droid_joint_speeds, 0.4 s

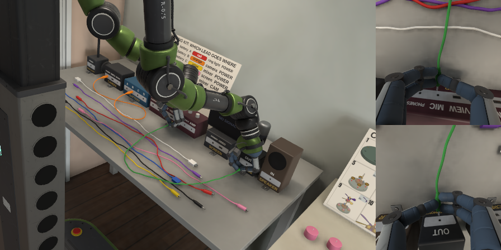R joints 18 3 72 -37 -65 -97, 452 -392 32, 2 8 -100, -5 100 7, 0, tips 0 -8 127, 12 9 131, -12 9 130. L joints -41 22 47 -27 -90 -46, 452 -45 32, 2 -10 -99, 6 99 -10, 0, tips 0 7 127, 12 -10 132, -12 -10 131. Torso joints 816. Base. Camera -472 -803 742, 70 51 -50, 66 -73 18

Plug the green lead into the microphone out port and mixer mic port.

[0.00, 0.01, -0.01, 0.00, 0.00, 0.00, 1.00, 0.000, -0.003, 0.003, 0.000, -0.002, -0.002, 0.000, -0.003, -0.002, 0.00, 0.01, -0.03, 0.00, 0.01, 0.00, 1.00, 0.000, 0.000, 0.000, 0.000, 0.000, 0.000, 0.000, 0.000, 0.000, 0.000, 0.000, 0.000, 0.000]
